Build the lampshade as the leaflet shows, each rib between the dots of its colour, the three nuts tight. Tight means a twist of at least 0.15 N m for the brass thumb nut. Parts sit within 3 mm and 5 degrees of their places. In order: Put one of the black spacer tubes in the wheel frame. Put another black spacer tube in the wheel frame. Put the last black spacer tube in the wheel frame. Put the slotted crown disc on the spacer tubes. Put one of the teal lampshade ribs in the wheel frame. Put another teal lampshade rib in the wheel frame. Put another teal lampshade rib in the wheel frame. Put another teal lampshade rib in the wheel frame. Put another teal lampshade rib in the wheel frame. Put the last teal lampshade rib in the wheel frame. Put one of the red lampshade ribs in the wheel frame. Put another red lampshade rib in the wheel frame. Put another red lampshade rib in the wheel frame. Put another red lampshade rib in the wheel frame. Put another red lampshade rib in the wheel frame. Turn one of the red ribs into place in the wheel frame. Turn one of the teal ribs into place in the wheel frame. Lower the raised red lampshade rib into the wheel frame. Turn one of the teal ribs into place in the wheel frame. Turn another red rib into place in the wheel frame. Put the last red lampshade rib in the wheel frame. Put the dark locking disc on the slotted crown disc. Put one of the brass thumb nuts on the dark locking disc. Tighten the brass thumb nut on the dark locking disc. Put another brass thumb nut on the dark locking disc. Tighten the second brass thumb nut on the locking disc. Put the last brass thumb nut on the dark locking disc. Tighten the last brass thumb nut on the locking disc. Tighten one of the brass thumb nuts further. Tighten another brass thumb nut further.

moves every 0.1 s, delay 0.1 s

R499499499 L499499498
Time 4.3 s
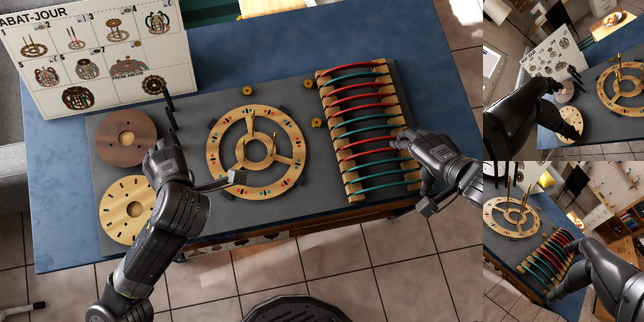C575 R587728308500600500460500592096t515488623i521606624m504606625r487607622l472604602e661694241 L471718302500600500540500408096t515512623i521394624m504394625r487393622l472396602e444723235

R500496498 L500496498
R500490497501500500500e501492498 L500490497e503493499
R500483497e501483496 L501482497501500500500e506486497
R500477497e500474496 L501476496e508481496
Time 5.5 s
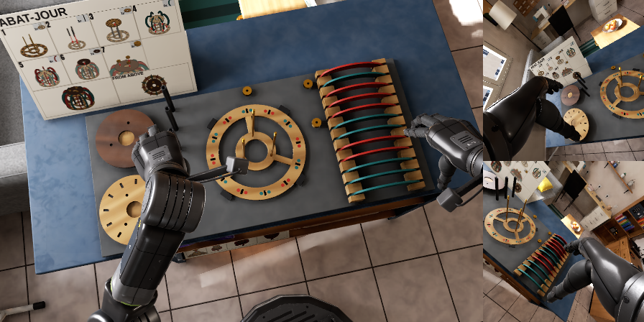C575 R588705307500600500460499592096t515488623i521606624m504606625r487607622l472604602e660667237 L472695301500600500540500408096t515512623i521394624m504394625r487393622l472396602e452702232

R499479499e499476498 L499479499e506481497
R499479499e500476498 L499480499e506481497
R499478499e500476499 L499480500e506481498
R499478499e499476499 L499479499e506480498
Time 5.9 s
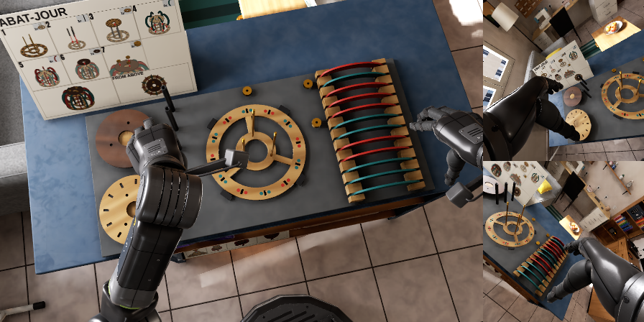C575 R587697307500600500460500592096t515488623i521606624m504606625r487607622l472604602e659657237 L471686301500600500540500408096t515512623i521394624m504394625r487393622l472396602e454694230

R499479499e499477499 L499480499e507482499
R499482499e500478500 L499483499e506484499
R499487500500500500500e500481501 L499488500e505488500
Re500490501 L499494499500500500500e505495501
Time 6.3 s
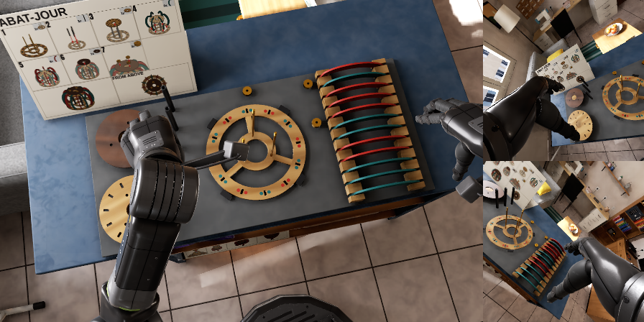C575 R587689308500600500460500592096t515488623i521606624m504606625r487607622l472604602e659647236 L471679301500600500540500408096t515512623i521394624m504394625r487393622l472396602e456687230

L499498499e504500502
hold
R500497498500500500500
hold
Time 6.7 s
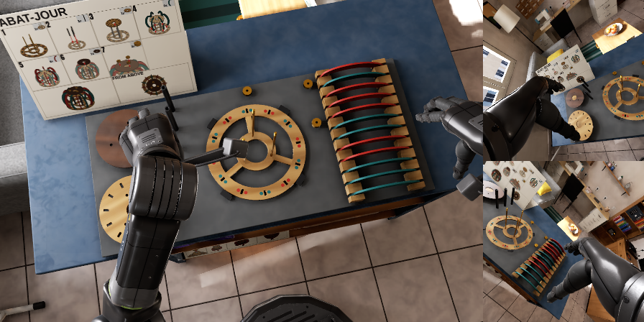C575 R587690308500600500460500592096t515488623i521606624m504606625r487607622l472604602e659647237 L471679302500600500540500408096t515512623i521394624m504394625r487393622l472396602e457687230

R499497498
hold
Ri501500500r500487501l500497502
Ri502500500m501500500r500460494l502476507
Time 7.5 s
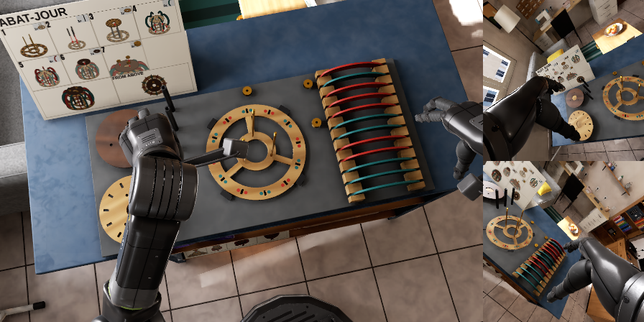C575 R587689308500600500460500592096t515488623i523606624m506606625r490540575l479537574e659647237 L471679302500600500540500408096t515512623i521394624m504394625r487393622l472396602e457687230

Rl500501487
Rr500500498l500501496
Rr500500498l501500497 B503499494
B511497482
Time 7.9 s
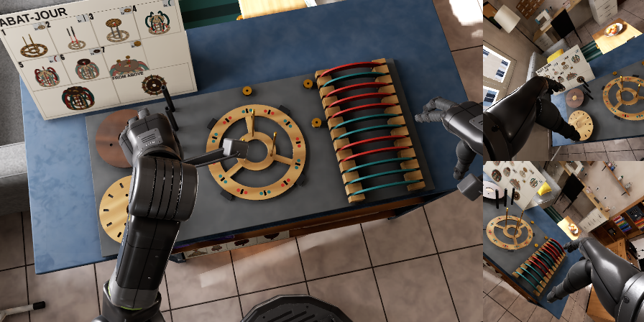C575 R588689308500600500460500592096t515488623i523606624m506606625r490540567l478539561e659647236 L472679302500600500540500408096t515512623i521394624m504394625r487393622l472396602e457687231

B521495465
B530492450
B538489438
B542487431
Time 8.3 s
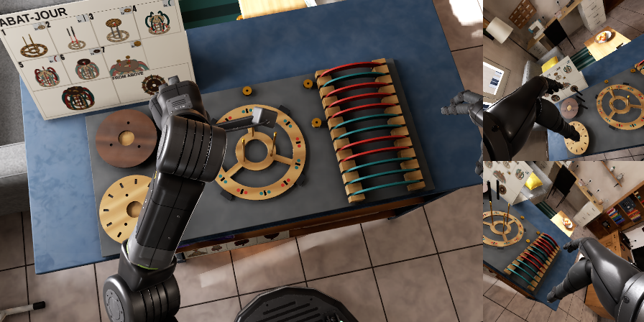C575 R603689313500600500473500596096t515488623i523606624m506606625r490540566l479539560e665647233 L487679322500600501527500404096t515512623i521394624m504394625r487393622l472396602e464687254

B544487428
B542488430
B538489436
B531491447
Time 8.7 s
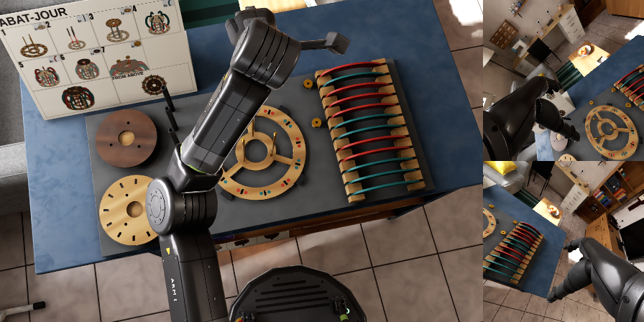C575 R628690318500600500493500600096t515488623i523606624m506606625r490540566l479539560e672647227 L517679351500600500507500400096t515512623i521394624m504394625r487393622l472396602e480687288

B523493461
B514496477
hold
hold
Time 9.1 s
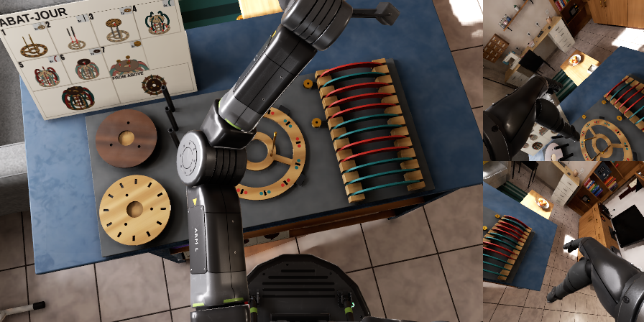C575 R638689318500600500501500600096t515488623i523606624m506606625r490540566l479539560e675647223 L530679360500600500499500400096t515512623i521394624m504394625r487393622l472396602e487687300

hold
hold
hold
hold
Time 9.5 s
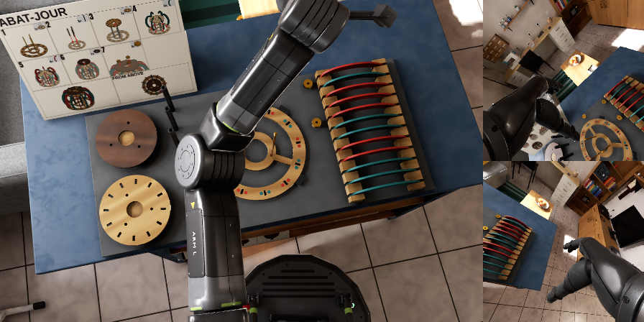C575 R638689318500600500500500600096t515488623i523606624m506606625r490540566l479539560e675647224 L529679359500600500500500400096t515512623i521394624m504394625r487393622l472396602e487687300

hold
hold
hold
hold
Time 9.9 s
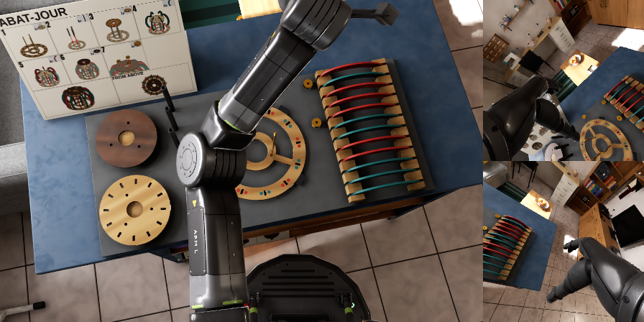C575 R638689318500600500500500600096t515488623i523606624m506606625r490540566l479539560e675647224 L529679359500600500500500400096t515512623i521394624m504394625r487393622l472396602e487687300

Li501500500r500507501l500501500
Li502500500m501500500r500533498l502518507
Lm502500500r502561474l505549500
R499499499 Li502500500r502553453l507562474
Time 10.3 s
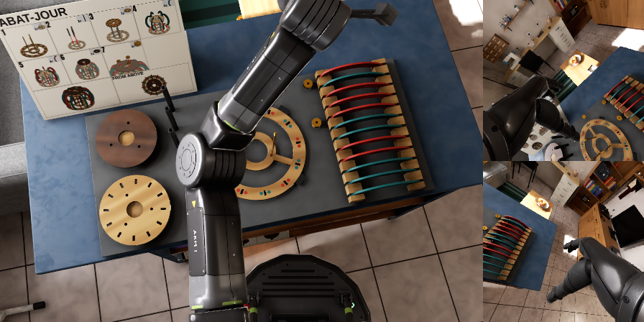C575 R638689318500600500500500600096t515488623i523606624m506606625r490540566l479539560e675646224 L529679359500600500500500400096t515512623i523395624m505394625r486432617l473419609e487687300

Lr504528453l505542454
L499499499l503515462
L499499499r500501492l500499483
Lr500500498l500498495
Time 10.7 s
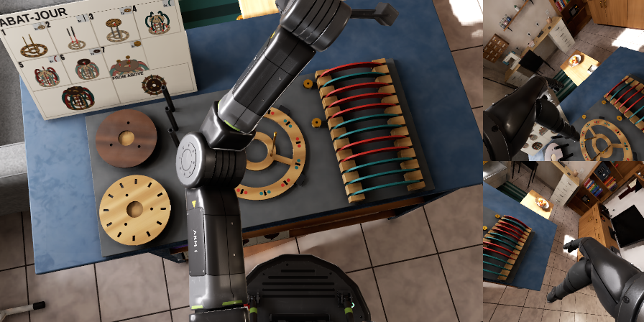C575 R638689318500600500500500600096t515488623i523606624m506606625r490540566l479539560e675647224 L529679359500600500500500400096t515512623i524395624m506394625r490460570l478462563e487687300

Lr500500498l500499497
R502498499500501501500 Lr500500496
R506498499501502503500 Ll501500498
R511499499502504505500e507511492
R516500499503505506500e509514490
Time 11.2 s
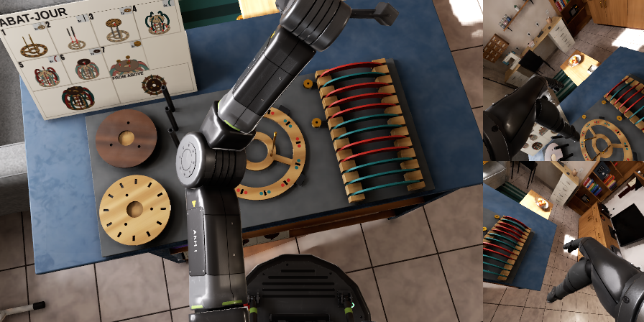C575 R640689318497600501502499600096t515488623i523606624m506606625r490540566l479539560e676649222 L529679359500600500500500400096t515512623i524395624m506394625r490460566l479461560e487687300

R520501499503506508500e511519488
R522503500504507511500e513525488
R523507501504507513500e514530488
R522510502504507515500e514535490
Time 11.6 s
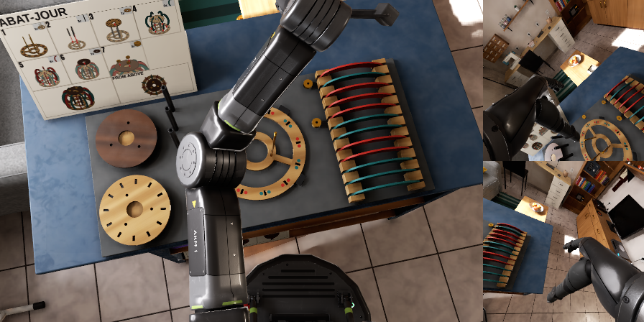C575 R648691319483598507512495599096t515488623i523606624m506606625r490540566l479539560e681659218 L529679359500600500500500400096t515512623i524395624m506394625r490460566l479461559e487687300

R519514504504507516500e513540494
R514518508504506517500e512545498
R506521512503504517500e510547504
R497524517503502518500e507546513
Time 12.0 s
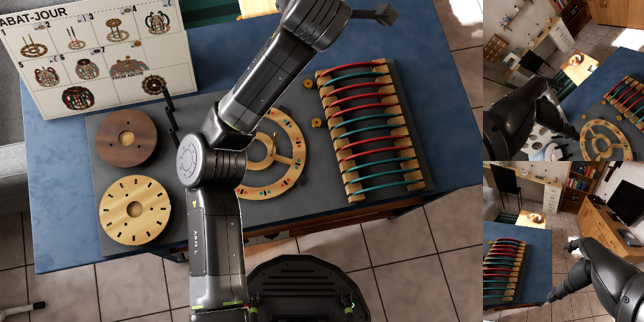C575 R655697322461591515522494597096t515488623i523606624m506606625r490540566l479539560e686677217 L529679359500600500500500400096t515512623i524395624m506394625r490460566l479461559e487687300

R487525522503500518500
R476523527502497517500e500545528
R465521529501495516500e496543534
R453515532502493514500e492534540
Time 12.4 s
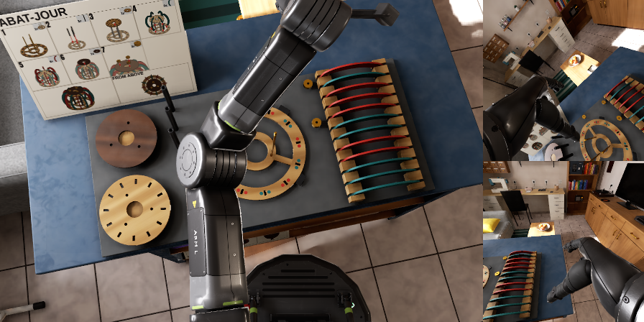C575 R648707332439577516522497598096t515488623i523606624m506606625r490540566l479539560e686696228 L529679359500600500500500400096t515512623i524395624m506394625r490460566l479461559e487687300

R445511532502492512500e488527544
R438505530502490509500e484519548
R432500527502489507500e481513548
R431496523502489504500e479504547
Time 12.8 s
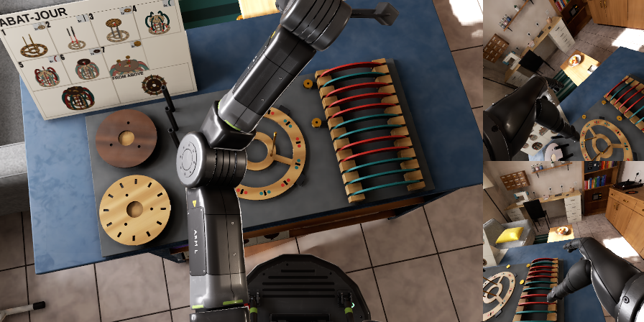C575 R624711345426566508509497600096t515488623i523606624m506606625r490540566l479539560e680705248 L529679359500600500500500400096t515512623i524395624m506394625r490460566l479461559e487687300

R430493519502488502500e477498546
R434491514503489500500e477492542
R438490510503490498500e478489536
R445490506503491497500e478487532
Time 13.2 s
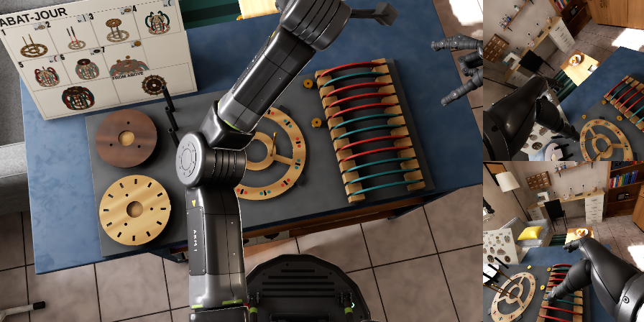C575 R595709353424564497492494600096t515488623i523606624m506606625r490540566l479539560e670702266 L529679359500600500500500400096t515512623i524395624m506394625r490460566l479461559e487687300

R450490503503492496500e479485528
R458492501503493496500e481485523
R466493500503495496500e485486517
R474494500502496497500e487488514
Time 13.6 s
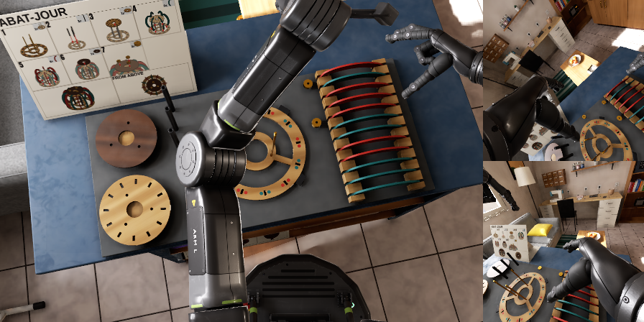C575 R576706354428569491480491598096t515488623i523606624m506606625r490540566l479539560e662696276 L529679359500600500500500400096t515512623i524395624m506394625r490460566l479461559e487687300

R482495499502497497500e491493509
R490497499e495495505
Re498498502
hold
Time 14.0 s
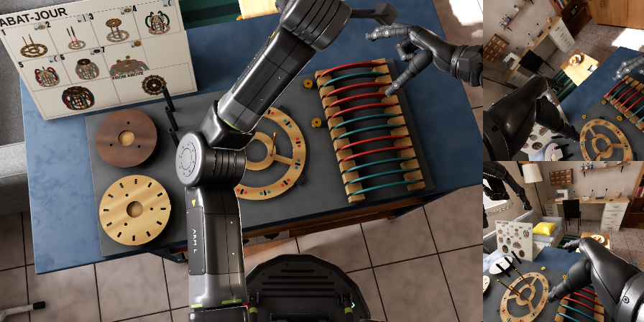C575 R570705354431571490476490597096t515488623i523606624m506606625r490540566l479539560e660693279 L529679359500600500500500400096t515512623i524395624m506394625r490460566l479461559e487687300

hold
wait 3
R498498498
R498498497
hold
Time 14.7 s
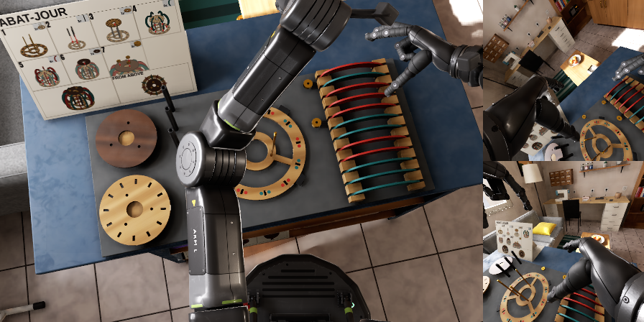C575 R570705354430571490476490597096t515488623i523606624m506606625r490540566l479539560e660693279 L529679359500600500500500400096t515512623i524395624m506394625r490460566l479461559e487687300

hold
R499500499i500498501 L498500498i500502500
R499507499t500506501i500491501m500494500 L491506496500502500500t500494501i500509501m500506500e488505499
R499517499t500511501i500486501m500488500 L482513493500505500500t500489501i500514501m500512500e472512496
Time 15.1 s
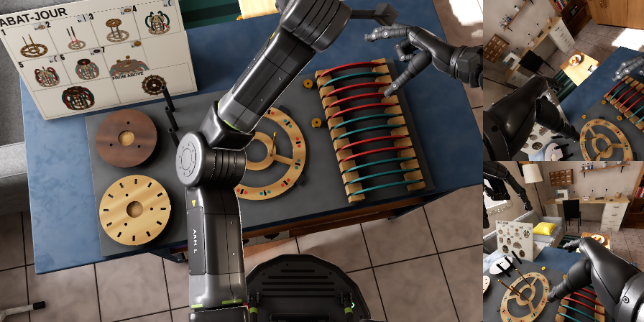C575 R570705354430571490476490597096t515488623i523604625m506606625r490540566l479539560e660693278 L529679359500600500499500400096t515512623i524397625m506394625r490460566l479461559e487687300

R498529499t500512501i501488500m500488500 L470523490500509500500t500488501i500514500m500512500e454516492
R498537499t500513500i501490500m500488500 L462530488500511500500t500487500i500512500m500512500e441518485
R498542499t500512500i500489500m500488500 L459533487500512499500t500488500i500512500m500512500e438517479
R499540499t500513500i500489500m500488500 L459532486499513499500t500487500i500513500m500512500e446520476
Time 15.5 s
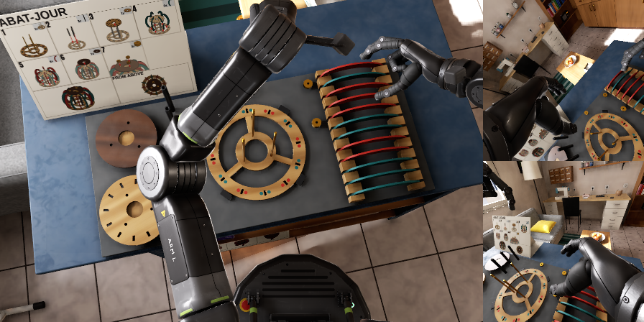C575 R569720354431571490476490597066t515506624i524585626m506588625r490540566l479539560e661700277 L514692355500600501484501401065t515494624i524416625m506412625r490460566l479461559e464695294

R500534498t500512500i500489500m500488500 L459534485499513500500t500487500i500512500m500512500
R501524499t500511500i500488500m500488500 L460534486500512500500t500489500i500512500m500512500
R501512499t500510500i500487500m500488500 L460533486500512500500t500490500i500510500m500512500
R500503499t500509500i500487500m500488500 L460532486500512500500t500491500i500505500m500511500
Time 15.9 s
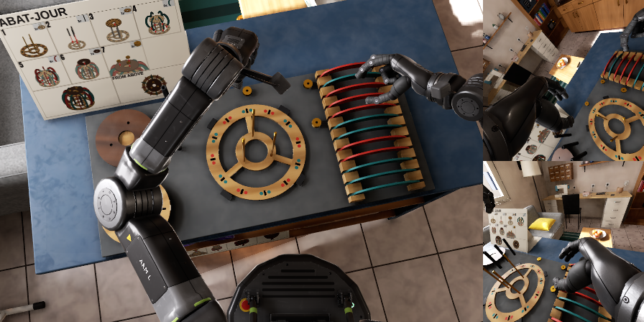C575 R569732354430571490476490597036t515520624i524570626m506573625r490540566l479539560e661705276 L498706349500600501467500406035t515480624i524432625m506428625r490460566l479461559e446706282

Rt500510500i500494500m500489500 L460533486500512500500t500491500i500503500m500505500
Rt500510500i500496500m500495500 L460533486499512500500t500496500m500504500
R500499499t500504500m500496500 L461533486499513499500t500501500m500501500e477518467
Rt500499500i500498500m500499500 L461533487500513499500t500496499i499503499m500504499r500500499
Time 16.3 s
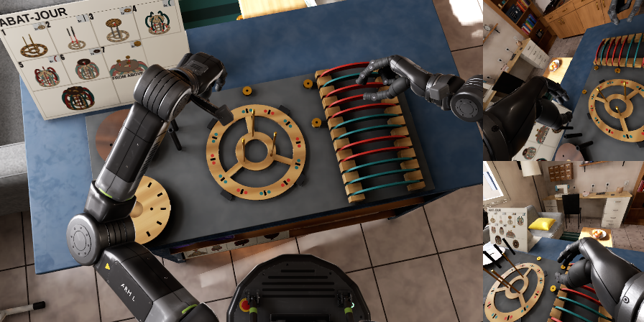C575 R569732354431571490476490597017t515531625i524562626m506563626r490540566l479539560e661705276 L481720344500600500450500413024t515473625i524435625m506434625r490460566l479461559e434714268

Rt500504499i499496499m500496499l500500499 L461534487500512500500t500498500i500501500m500501500r500499500
Rt500502500i500499500m500499500l499500500 L460534486500512501500t500496499i500502499m500502499
Rt500502500l499500500 L462535487500512500500t500500501i500499500m500499500
Rl500500501 L466535488500510500500t500501500
